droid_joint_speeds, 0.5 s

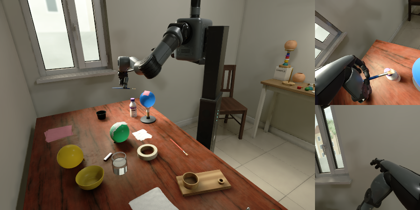R joints -22 32 -1 129 4 -30 78, 533 -317 402, 67 48 -56, 72 -61 34, 96, tips 17 -36 107, 32 130 106, 6 131 107, -20 131 104. L joints 1 61 -27 125 50 -59 -6, 463 244 239, -2 16 -99, -67 73 13, 0, tips 17 -37 107, 24 -53 109, 6 -45 64, -14 -43 57. Torso joints 830. Base. Camera -357 1213 648, 45 -80 -40, -87 -49 -1

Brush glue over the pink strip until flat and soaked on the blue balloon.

[0.00, 0.00, 0.00, 0.00, 0.00, 0.00, 0.00, 0.00, 0.000, 0.000, 0.000, 0.000, 0.000, 0.000, 0.000, 0.000, 0.000, 0.000, 0.000, 0.000, 0.09, -0.37, -0.20, -0.42, -1.21, -0.13, 0.73, 1.00, 0.000, 0.000, 0.000, 0.000, 0.000, 0.000, 0.000, 0.000, 0.000, 0.000, 0.000, 0.000, 0.000, 0.000, 0.000, 0.000]
